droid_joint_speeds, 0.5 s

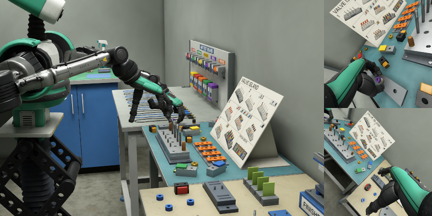R joints 123 95 -109 129 85 -64 16, 407 -304 253, 1 -1 -100, 94 35 1, 96, tips 15 -12 123, 23 106 124, 6 106 125, -10 40 66, -21 39 60. L joints 71 67 -88 82 93 -35 -16, 550 367 41, 1 1 -100, -90 43 0, 26, tips 15 -26 125, 24 -67 125, 7 -67 125, -10 -40 66, -22 -39 59. Torso joints 322. Base. Camera 361 -1492 582, 7 97 -25, 100 -8 -2

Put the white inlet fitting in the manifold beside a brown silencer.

[0.00, 0.00, 0.00, 0.00, 0.00, 0.00, 0.00, 0.00, 0.000, 0.000, 0.000, 0.000, 0.000, 0.000, 0.000, 0.000, 0.000, 0.000, 0.000, 0.000, 0.000, 0.000, 0.000, 0.00, 0.00, 0.00, 0.00, 0.00, 0.00, 0.00, 0.86, 0.000, -0.016, 0.000, 0.000, 0.012, 0.000, -0.001, 0.013, 0.000, 0.000, 0.000, 0.000, 0.000, 0.000, 0.000, 0.000, 0.000, 0.000, 0.000]
